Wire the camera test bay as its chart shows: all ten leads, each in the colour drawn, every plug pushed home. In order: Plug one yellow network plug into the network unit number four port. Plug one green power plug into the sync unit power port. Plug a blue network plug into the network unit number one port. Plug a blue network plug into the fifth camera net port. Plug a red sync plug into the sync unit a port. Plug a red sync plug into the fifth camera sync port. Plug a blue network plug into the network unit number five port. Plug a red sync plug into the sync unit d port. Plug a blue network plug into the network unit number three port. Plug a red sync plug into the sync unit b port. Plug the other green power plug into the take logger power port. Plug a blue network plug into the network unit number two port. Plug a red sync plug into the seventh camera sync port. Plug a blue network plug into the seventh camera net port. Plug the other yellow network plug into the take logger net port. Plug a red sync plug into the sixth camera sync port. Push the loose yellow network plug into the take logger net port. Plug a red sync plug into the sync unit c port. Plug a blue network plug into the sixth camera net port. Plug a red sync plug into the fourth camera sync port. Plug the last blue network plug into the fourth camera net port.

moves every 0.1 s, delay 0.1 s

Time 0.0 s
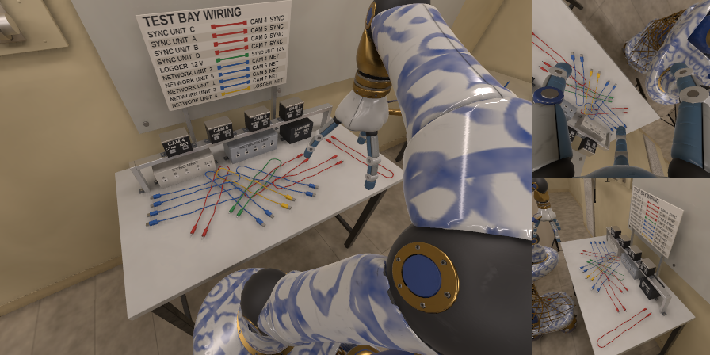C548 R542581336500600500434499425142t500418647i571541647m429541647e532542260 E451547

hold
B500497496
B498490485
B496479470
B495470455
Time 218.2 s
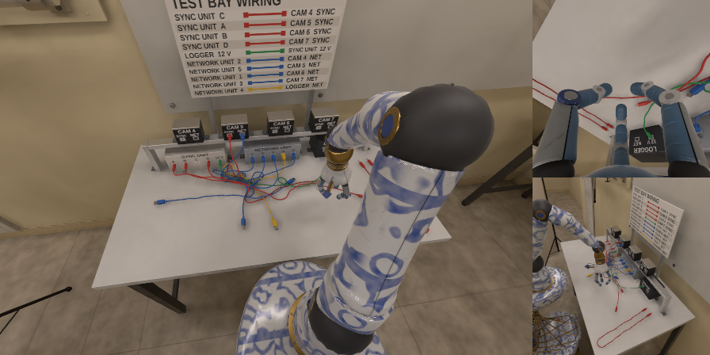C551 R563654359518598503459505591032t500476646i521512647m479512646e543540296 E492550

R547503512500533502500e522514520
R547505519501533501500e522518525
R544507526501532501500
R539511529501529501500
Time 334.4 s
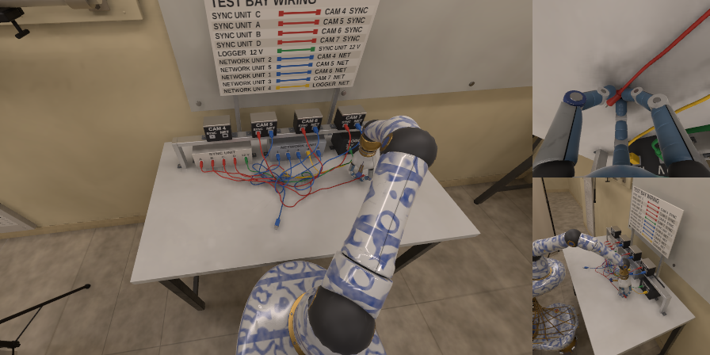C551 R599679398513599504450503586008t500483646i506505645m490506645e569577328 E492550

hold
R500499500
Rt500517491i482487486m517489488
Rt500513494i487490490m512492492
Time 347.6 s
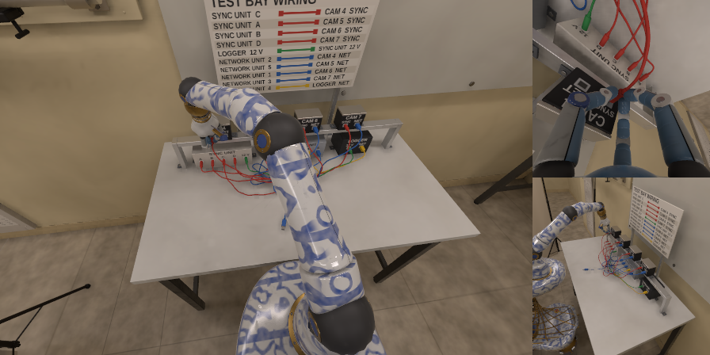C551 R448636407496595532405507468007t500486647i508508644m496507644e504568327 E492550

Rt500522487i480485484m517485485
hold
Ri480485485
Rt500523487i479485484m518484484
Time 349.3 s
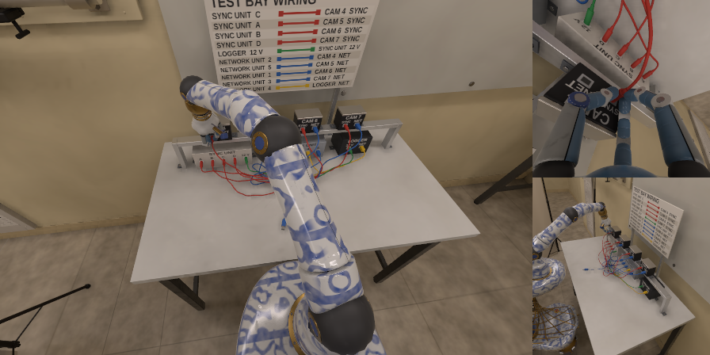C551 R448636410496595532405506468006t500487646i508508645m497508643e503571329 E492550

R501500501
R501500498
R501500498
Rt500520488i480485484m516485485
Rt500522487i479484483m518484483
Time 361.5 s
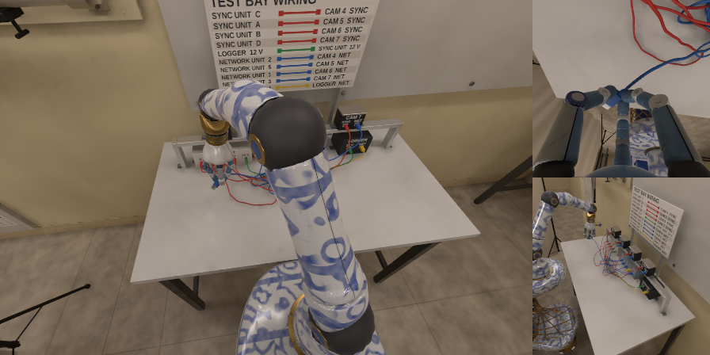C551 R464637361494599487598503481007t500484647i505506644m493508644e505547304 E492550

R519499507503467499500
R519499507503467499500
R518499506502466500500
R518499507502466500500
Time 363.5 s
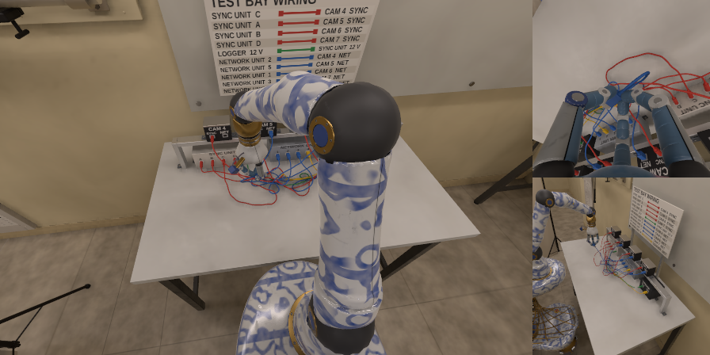C551 R488636364507600504440501580007t500484647i505506644m493508644e522540298 E492550

R481496503502467496500
R481497508503467497500
R481497513504467497500
R481497517505467498500
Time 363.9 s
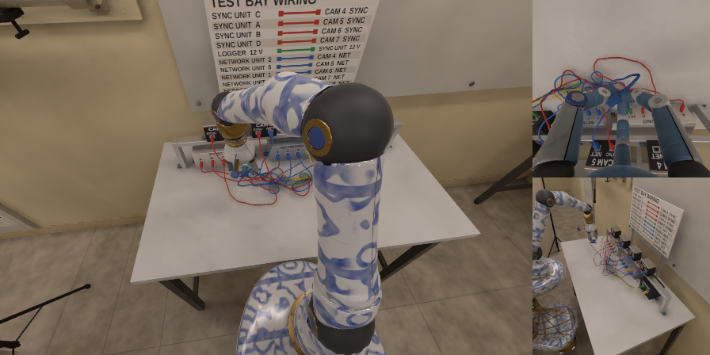C551 R482634365509599510413503548007t500484647i505506644m493508644e520541299 E492550

R480497524505467498500
R479498530505468499500
R480500535505470499500
R482502539505472500500
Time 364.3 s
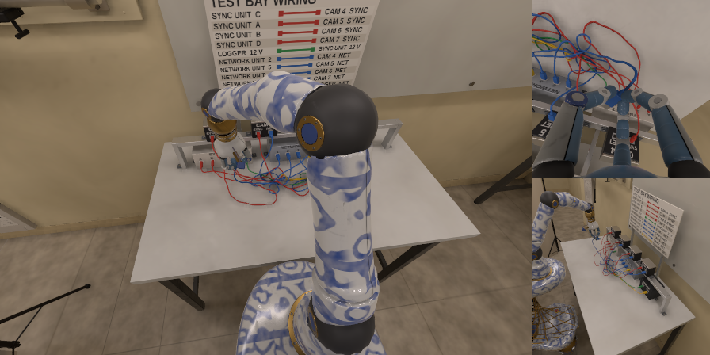C551 R472633377504598520400504498007t500484647i505506644m493508644e519546307 E492550

R485505541504478500500
R488508540503484501500
R491510534502491501500
R495510527
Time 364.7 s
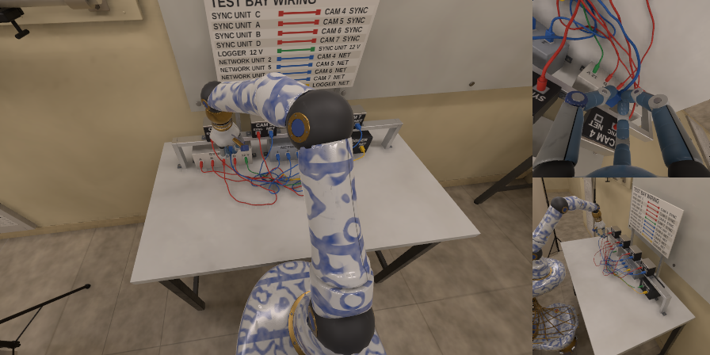C551 R466636394497597524405505469007t500484647i505506644m493508644e517555319 E492550

R497508518
R499506511
R500503505t500517492i488490491m513489491
R500501502501500500500t500516492
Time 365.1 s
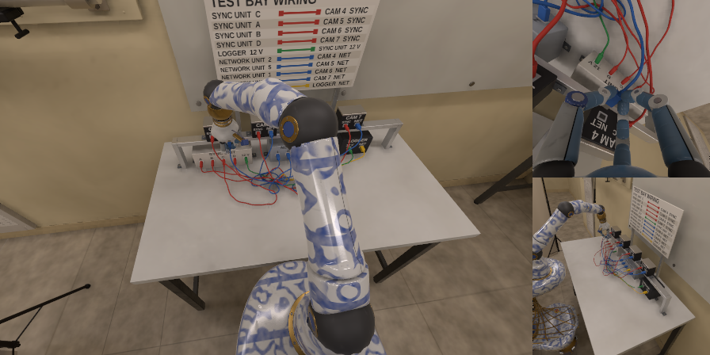C551 R465639401497597525405505468007t500484647i505506644m493508644e515559323 E492550

hold
hold
R497497503498501500500
R493495506496501500500
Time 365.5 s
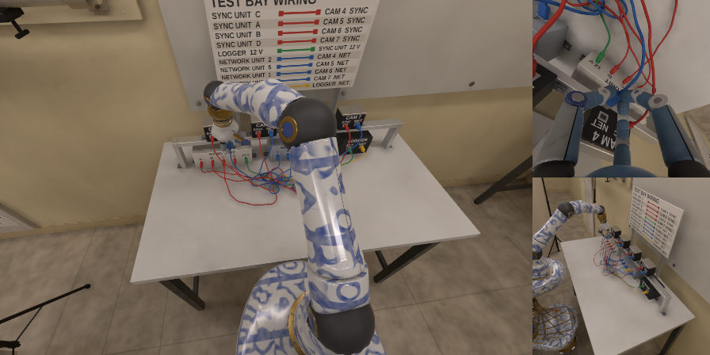C551 R465639401497597526405505468008t500483647i505506644m493508644e515559323 E492550

R491494508495501500500
R492494507495502499500
R495496506
R497500506
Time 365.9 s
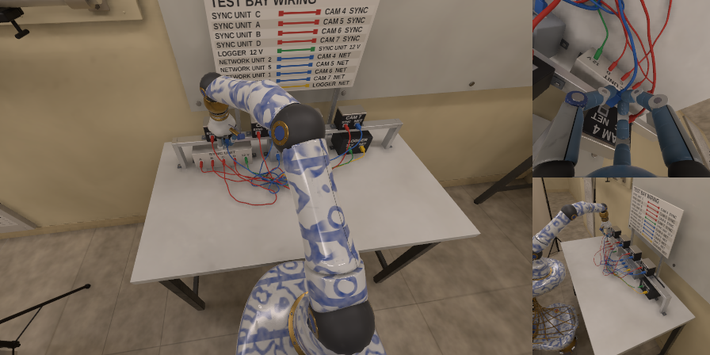C551 R462636403498598519405504469008t500483647i505506644m493508644e512565327 E492550

R498501506500500500500
R498501506
R498501505
R498501504
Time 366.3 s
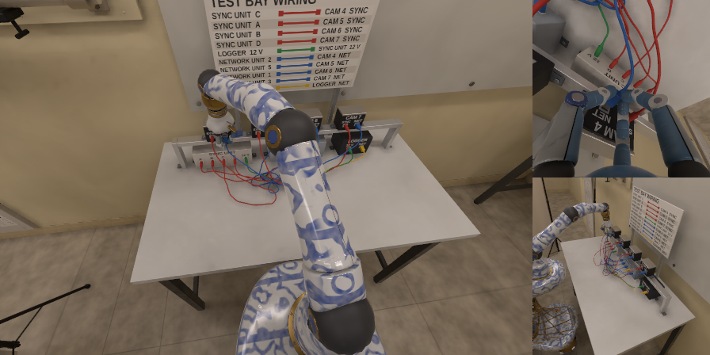C551 R461637406498598518405504470008t500483647i505506644m493508644e509568329 E492550

R498500503506500501500
R498498503511500502500
R499497502509500502500t500519491i485489489m515488489
Rt500521489i483487486m517486486
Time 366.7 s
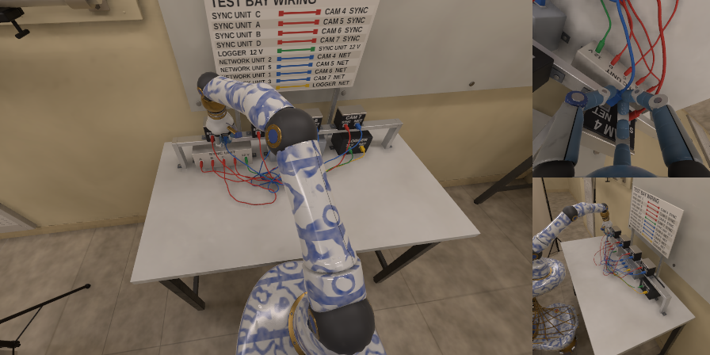C551 R460637408497596527405505470008t500483647i506506644m493508644e510564327 E492550

R500499503501500500500t500523487i481486484m520485484
hold
hold
hold
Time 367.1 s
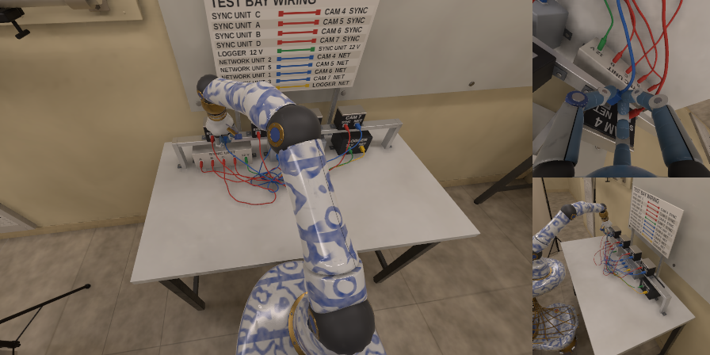C551 R460636407497596528405506471007t500484647i505506644m494508644e510564327 E492550

R501500499
R502500494
R505501490500499500500
R507502488499499500500t500517492i487490491m513488490
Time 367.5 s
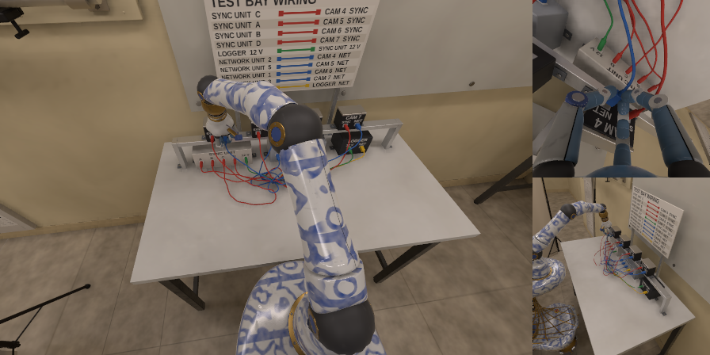C551 R461637406497596528405506471007t500484647i505506644m494508644e511563325 E492550

R509504490499498500500i488490491m512489491
R509503492499498500500
R507502494498499500500
R505501496
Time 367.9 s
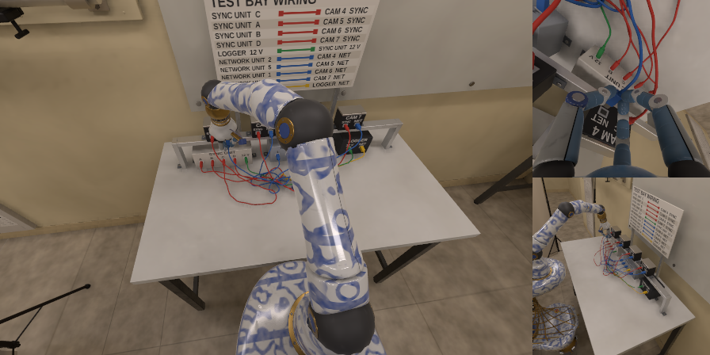C551 R464638402496596527405505468008t500483647i505506644m493508644e515559323 E492550

R503502498
hold
hold
hold
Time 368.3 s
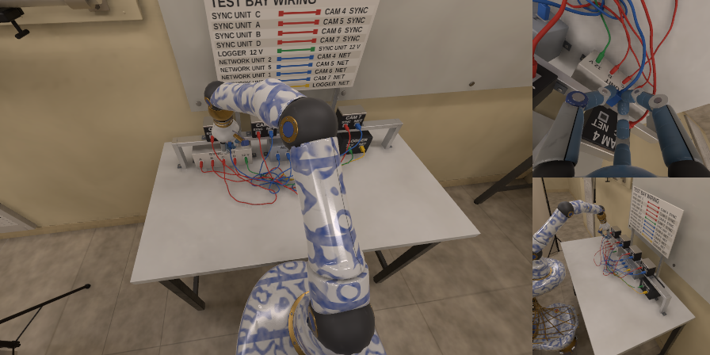C551 R465639401496597526405505468008t500483647i505506644m493508644e515558322 E492550

R496496503498500499500
R493493505496500499500
R491493507495501499500
R493494506495501500500
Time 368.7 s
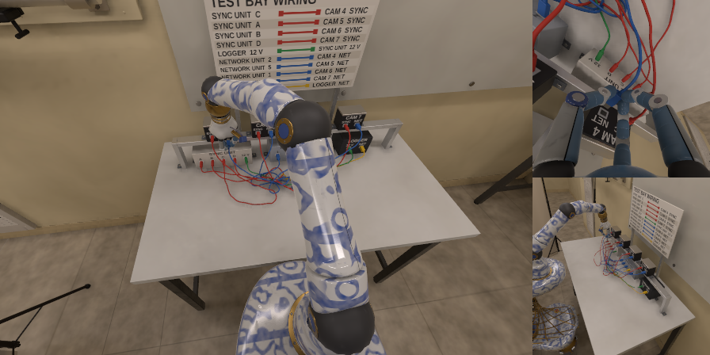C551 R463637402497597522405505468008t500483647i505506644m493508644e514561324 E492550

R495496506496501500500
R497499506
R498501506
R499501506
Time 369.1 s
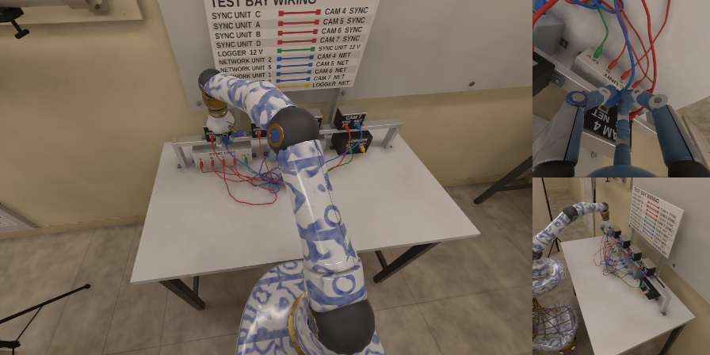C551 R461636405498598518405503469008t500483647i505506644m493508644e510567328 E492550

R499501505501500500500
R498501504502500500500
R498500503506500501500
R498499502509500501500
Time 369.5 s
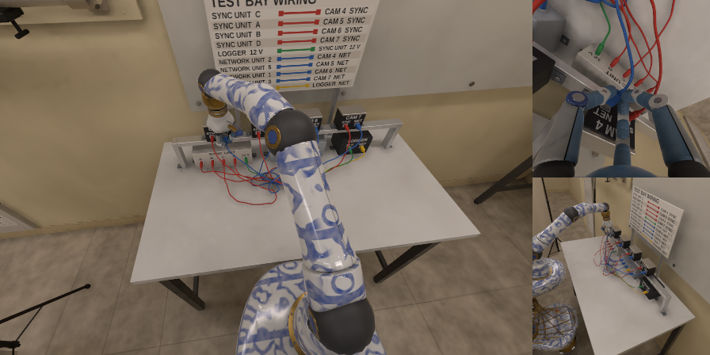C551 R461637407498598521405504469008t500483647i506506644m493508644e510567328 E492550

R499498501507500501500t500518491i486489490m514488490
R500498501t500520489i484488488m516486487
Rt500522488i482487486m519485485
Rt500523487i480486484m519485484
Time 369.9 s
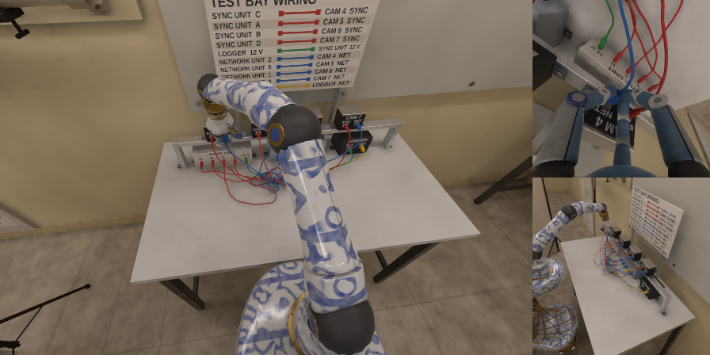C551 R460636407497596527405506469007t500483647i506506644m494508644e511564326 E492550

hold
hold
R500499500
hold
Rt500524486i480486484m520484483
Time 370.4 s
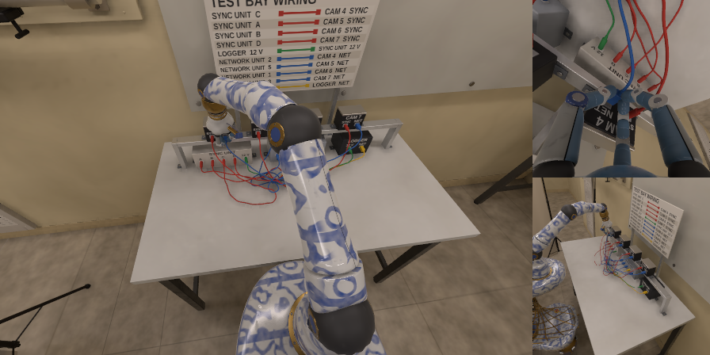C551 R461636407497596527405506469007t500483647i505505644m494508644e511564326 E492550

R500499501t500525486i479485483m521484482
R500500504i479485482
R500500506501500500500
R499500507
R499500507
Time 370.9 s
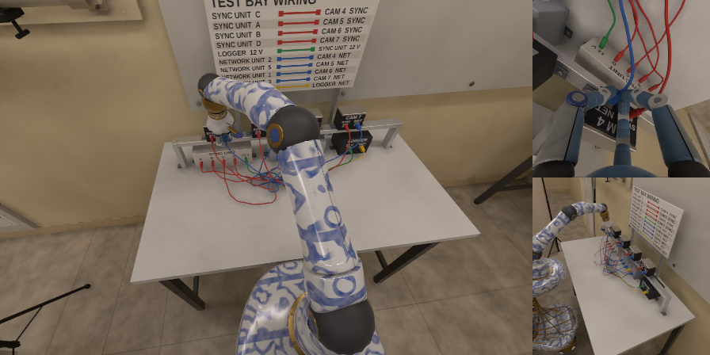C551 R460636409497596527405506469007t500483647i506505644m495508644e510565327 E492550

R499499507
R499500508
R499500509
hold
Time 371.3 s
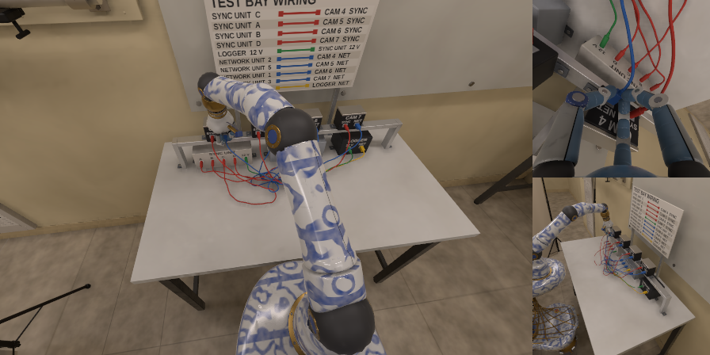C551 R460636410497596527405506469007t500484647i507505644m495508644e509567329 E492550

hold
hold
R500500501
R501500498
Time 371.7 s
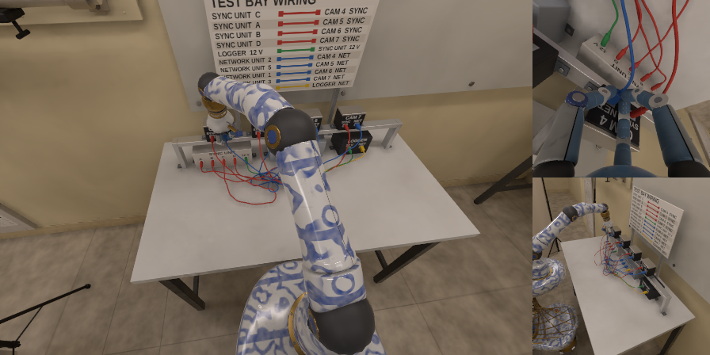C551 R460636410497596528405506469007t500484647i506505644m496508644e510567328 E492550

hold
R501499499
R501499499t500523488i480487485m518484485
Rt500520489i484489488m514486488
Rt500525486i478485482m520483482
R500500501t500533477i469480469m530478468
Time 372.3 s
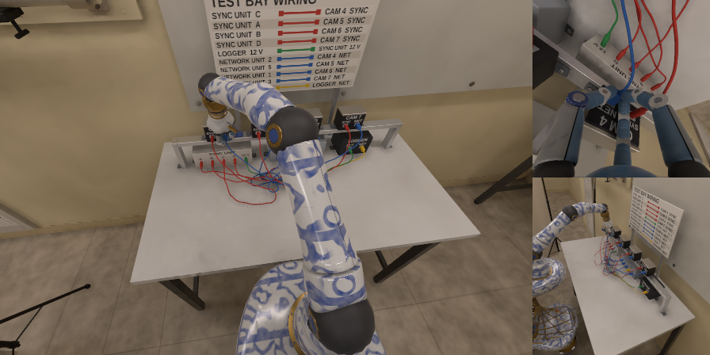C551 R461637410497596528405506469007t500484647i506506644m495508644e510566327 E492550

R499500503t500534476i468479468m530477467
R499500505
R498500507
R498500508
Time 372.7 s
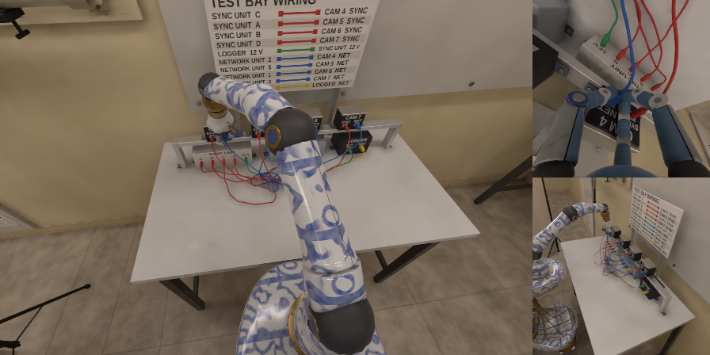C551 R460637411497596527405506469006t500484647i506506644m496508644e509567329 E492550

R498500508
R498500508
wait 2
R500500503
R501500499
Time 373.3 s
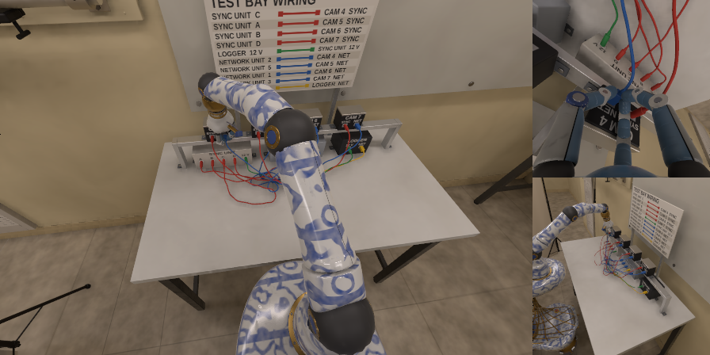C551 R460637411497596528405506469006t500484647i506506644m496508644e509567329 E492550

R501500498
hold
Rt500532479i470481471m528478471
Rt500526484i476484479m523481479
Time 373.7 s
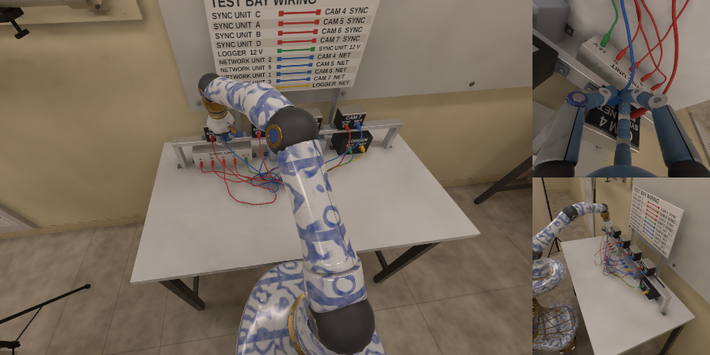C551 R460637410497596528405506469006t500484647i505506644m495509644e510566328 E492550

Rt500525485i477484481m521482481
hold
Rt500523487i480486484m519485483
R501499500t500512493i492493493m508492492
Rt500499498i507502501m493500500
R501499499t500494500i513505503m488503502
R501497498i515505504m486503503
